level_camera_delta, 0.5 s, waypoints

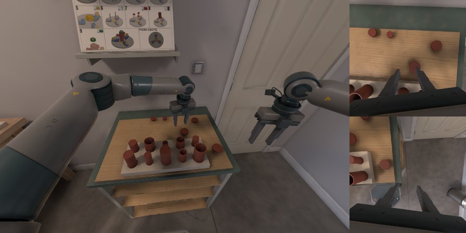R 376 412 328, 0 100 0, 99 0 -10, 62. L 33 482 524, -5 99 14, 95 0 30, 53. Base. Camera 595, 0 64 77, 100 0 0

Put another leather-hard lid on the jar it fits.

R500500500 L395554634522508506500 B500500500
